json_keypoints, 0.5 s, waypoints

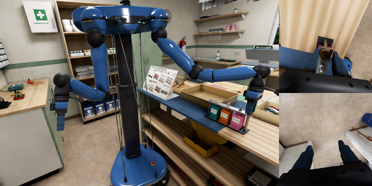R 326 -471 181, 22 -23 -95, 96 20 18, 69. L 584 525 146, 0 0 -100, 24 -97 0, 36. Base. Camera 1008 -288 555, -88 31 -36, 36 93 -5
{"right": {"points": [299.6, -443.3, 294.4, 283.5, -480.0, 172.9, 369.0, -462.5, 188.6]}, "left": {"points": [584.2, 525.4, 265.5, 591.0, 498.1, 145.5, 577.5, 552.9, 145.5]}, "base": [0.0, 0.0, 0.000]}

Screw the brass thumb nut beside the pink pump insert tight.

{"right": {"points": [299.9, -443.6, 294.1, 284.1, -480.3, 172.7, 368.9, -462.9, 188.3]}, "left": {"points": [584.5, 525.9, 264.2, 587.4, 505.9, 144.2, 581.7, 546.0, 144.2]}, "base": [0.3, 0.1, 0.000]}
